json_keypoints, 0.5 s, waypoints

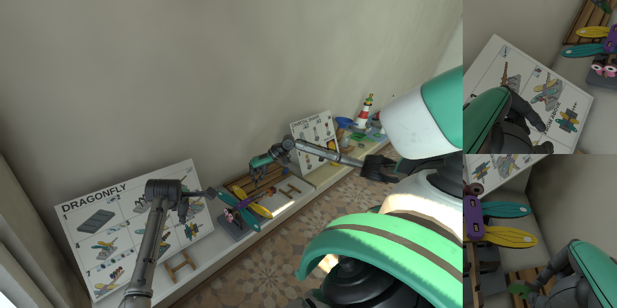R 544 -151 920, 2 2 -100, 68 73 3, 0, tips 15 37 124, 16 53 125, 7 45 63, -10 42 56, -22 42 51. L 486 230 992, 0 0 -100, -81 59 0, 6, tips 15 -32 124, 15 -62 126, 6 -44 74, -10 -40 66, -21 -39 60. Base. Camera 54 424 1498, 65 -56 -51, -63 -77 4
{"right": {"points": [541.7, -154.0, 1039.9, 536.8, -158.6, 919.7, 550.5, -144.0, 920.2], "thumb": [14.9, 37.2, 123.5], "index": [16.4, 53.2, 125.0], "middle": [6.7, 45.0, 63.0], "ring": [-9.7, 41.9, 56.3], "little": [-22.0, 42.0, 50.8]}, "left": {"points": [486.8, 229.9, 1111.7, 476.1, 237.8, 991.7, 496.8, 222.7, 991.6], "thumb": [15.1, -32.0, 124.1], "index": [15.4, -61.5, 125.6], "middle": [6.3, -43.7, 74.1], "ring": [-9.8, -40.2, 65.8], "little": [-21.5, -39.4, 59.5]}, "base": [0.0, 0.0, 0.000]}

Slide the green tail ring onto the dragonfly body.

{"right": {"points": [512.4, -154.8, 1053.9, 510.3, -159.4, 933.6, 517.3, -140.7, 934.4], "thumb": [16.9, 48.3, 120.5], "index": [18.5, 43.0, 121.2], "middle": [6.7, 45.0, 62.9], "ring": [-10.8, 42.8, 55.4], "little": [-21.7, 42.0, 50.7]}, "left": {"points": [486.9, 230.1, 1111.8, 476.4, 238.0, 991.9, 496.9, 223.0, 991.8], "thumb": [15.3, -32.0, 124.1], "index": [15.2, -61.9, 125.3], "middle": [6.2, -43.4, 74.3], "ring": [-9.9, -40.2, 65.9], "little": [-21.1, -39.0, 60.0]}}
